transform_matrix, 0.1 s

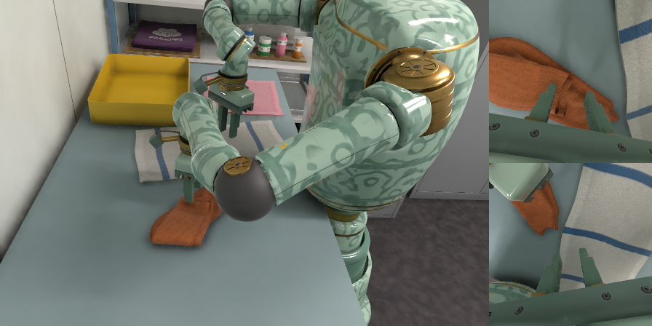R 341 -44 936, 0 2 -100, 66 -75 -1, 28. L 421 84 842, 0 1 -100, -33 -94 -1, 44. Base. Camera 413 751 1431, -13 -79 -60, -99 8 11
right matrix: 0.751 0.661 -0.001 0.341 0.661 -0.750 0.015 -0.044 0.009 -0.012 -1.000 0.936; gripper: 0.028
left matrix: 0.944 -0.331 0.000 0.421 -0.331 -0.944 0.007 0.084 -0.003 -0.007 -1.000 0.842; gripper: 0.044
base: 0.000 0.000 0.000

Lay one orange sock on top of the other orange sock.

left matrix: 0.944 -0.331 0.001 0.421 -0.331 -0.944 0.006 0.081 -0.001 -0.006 -1.000 0.841
